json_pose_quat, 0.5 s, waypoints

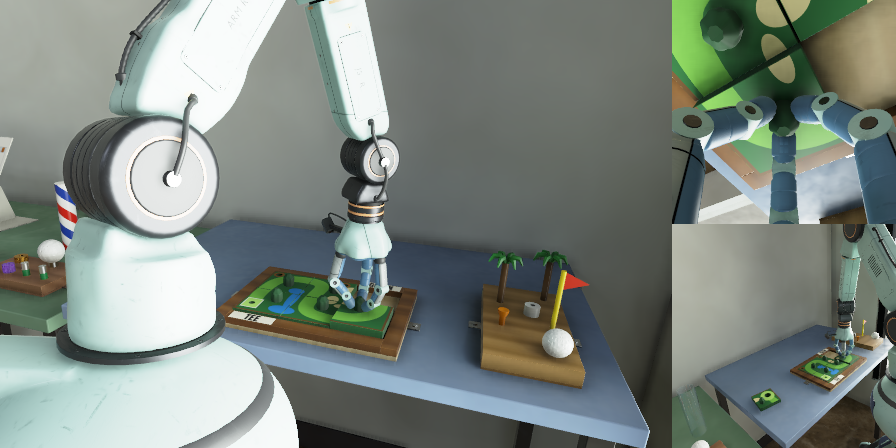R 237 -248 51, 1 1 -100, 23 -97 -1, 14, tips 0 -15 146, 12 7 146, -14 8 146. Base. Camera -491 -199 410, 96 0 -29, 1 -100 4
{"arm": {"position": [0.237, -0.248, 0.051], "rotation": [0.005, -0.993, -0.117, -0.006], "gripper": 0.014, "thumb": [0.000, -0.015, 0.146], "index": [0.012, 0.007, 0.146], "middle": [-0.014, 0.008, 0.146]}, "base": [0.000, 0.000, 0.000]}

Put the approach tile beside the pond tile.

{"arm": {"position": [0.236, -0.248, 0.041], "gripper": 0.000, "thumb": [0.000, -0.011, 0.144], "index": [0.008, 0.004, 0.144], "middle": [-0.009, 0.005, 0.143]}}
